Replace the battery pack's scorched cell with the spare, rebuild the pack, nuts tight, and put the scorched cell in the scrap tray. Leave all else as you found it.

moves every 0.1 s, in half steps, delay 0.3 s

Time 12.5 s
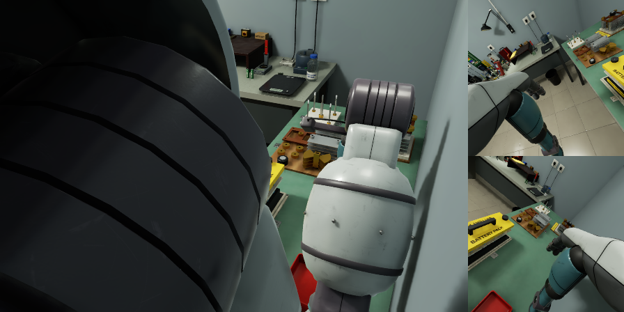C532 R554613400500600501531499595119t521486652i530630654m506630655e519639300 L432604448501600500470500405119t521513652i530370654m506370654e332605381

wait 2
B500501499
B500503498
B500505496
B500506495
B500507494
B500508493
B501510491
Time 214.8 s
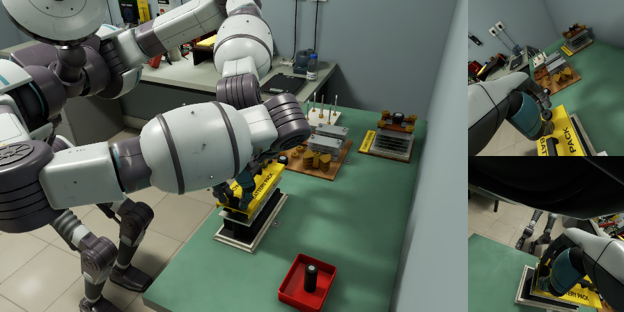C532 R494633413501600501419501559030t521533653i534584654m509583654e415582364 L516635455501600499466499406028t522467653i534418655m509418655e497547537

Rt500499500i499500500m500499500 Lt500494498i499502499m499502498
R500502500t500503499i499498500m500498499 Lt501490497i499504498m499504497
Rt500505498i499498499m500496498
Rt500503499i500499499m500498499 Li499505499
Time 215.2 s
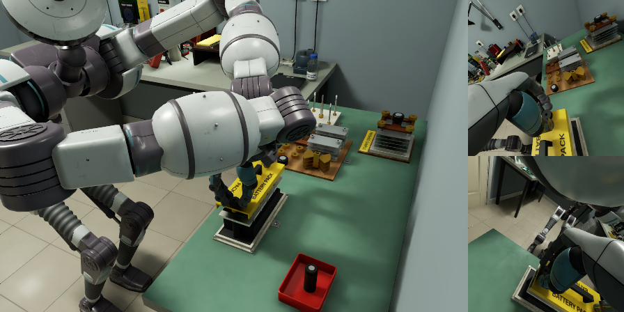C532 R494632413501600500409501541019t522538653i534577654m509578655e418576367 L516634456501600499486499401019t521463654i534423655m509423655e496546534

R500500500500504500500t500503499i500498499m500498499 L500498500502504499500m500505499
R500500500500512500500t500504499 L500498500502512499500t501491498
R500500500500526500500m500497499 L498498501500526500500
R500500500500542500500e479498483 L498498501500542500500
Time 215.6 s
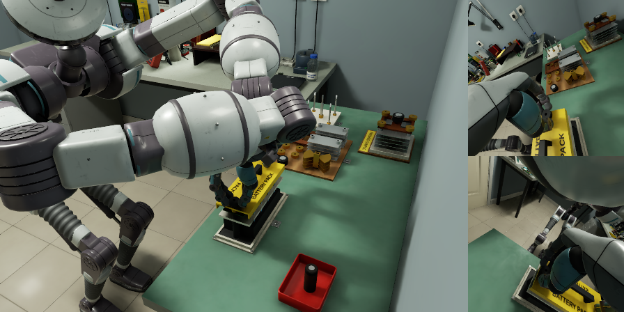C532 R494633413501600500409501542018t522539652i533576654m509578654e418576367 L516634455501600499485499401017t521461653i534423654m509423654e496546534

R500500500500562500500t501504499 L500500500500562500500
R497500499502578499500i499498500e444500459 L500500500500578500500e496480545
R497500499502592499500t501505499i499497499m500497499 L498500501500590500500
R497500499502600499500t501507499i499497499m500497499e414496444 L498500501500598500500e507500584
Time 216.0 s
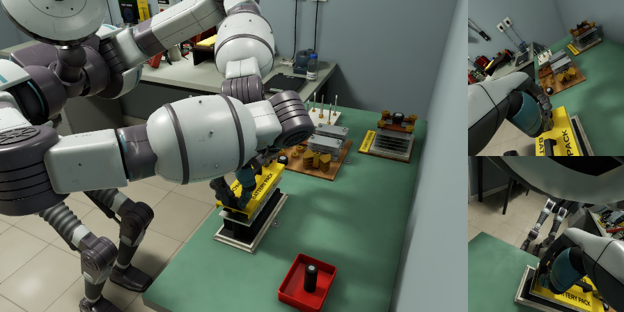C532 R494633413501600499420501560017t521539652i534576654m509578654e416576365 L516634455501600500464500407017t522461653i533423655m509425654e496545535

R499500498502604499500t502508498i500496499m500496499 L499498503498602501500e519532606
R499498498501604497500 L499500503498604501500e525562620
R498500501501604497500 L501500502497604499500
R498500501503604497500i499496499e403472465 L501500502497602499500
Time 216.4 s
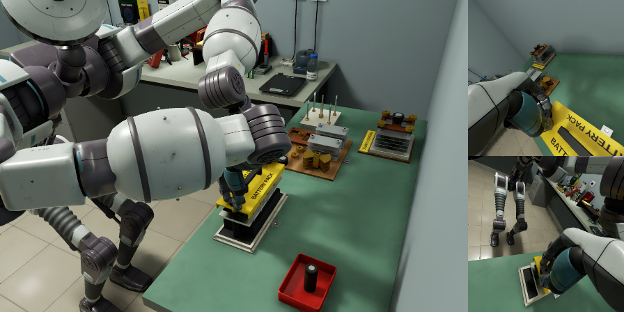C532 R494633413500600499473501596016t521539652i533576654m509577654e403576356 L515634455500600500415500448016t522461653i533423655m509424654e496543547

R497500499503596497500 L501498502498594501500
R498500501503586497500e429448488 L501498502498586501500e491530596
R498500501501578497500 L503500501498578501500
R498498501501570497500 L503500501496568502500e490526570
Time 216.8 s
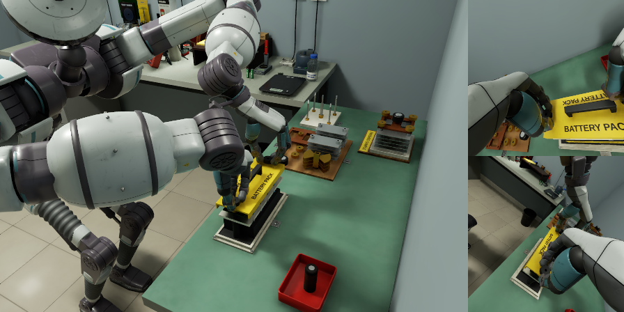C532 R494633413499600499544501590016t521539652i534575654m509576654e384572348 L515634456501600501402500518016t522461653i533423655m509425654e499553570

R498500501499562498500 L503500501497562503500t498491497m500503498
R498500501499560498500e483450512 L503500501499558503500
R499500503499560498500e494482505 L503500501499560503500
R500500500499562498500e500514496 L503498501499560503500
